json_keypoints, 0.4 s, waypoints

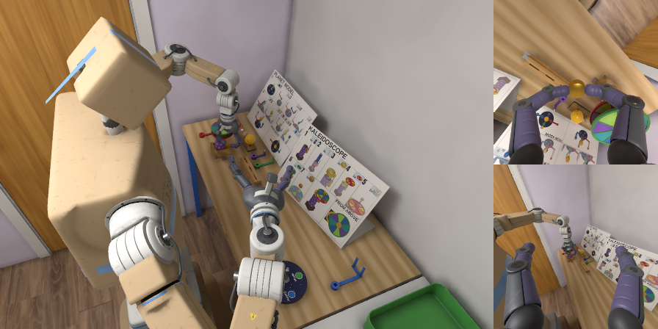R 325 -125 532, 33 94 -7, 92 -34 -21, 126, tips 0 -74 146, 0 74 147. L 394 367 165, 0 0 -100, -69 72 0, 20, tips 0 21 130, 0 -16 130. Base. Camera 85 -648 1098, 26 67 -70, 94 -34 2
{"right": {"points": [286.0, -238.2, 540.3, 258.1, -100.6, 546.9, 392.5, -149.6, 516.9], "thumb": [0.0, -74.4, 146.1], "index": [0.0, 73.6, 146.7]}, "left": {"points": [394.2, 367.4, 285.1, 380.4, 381.4, 165.1, 408.2, 352.5, 165.2], "thumb": [0.0, 20.6, 129.5], "index": [0.0, -16.2, 129.8]}, "base": [0.0, 0.0, 0.000]}

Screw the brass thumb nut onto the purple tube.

{"right": {"points": [285.8, -238.0, 540.0, 257.9, -100.4, 546.6, 392.3, -149.4, 516.7]}, "left": {"points": [413.9, 433.7, 332.9, 400.8, 433.4, 213.0, 426.2, 433.9, 212.9], "thumb": [0.0, 16.1, 127.3], "index": [0.0, -9.4, 126.8]}}
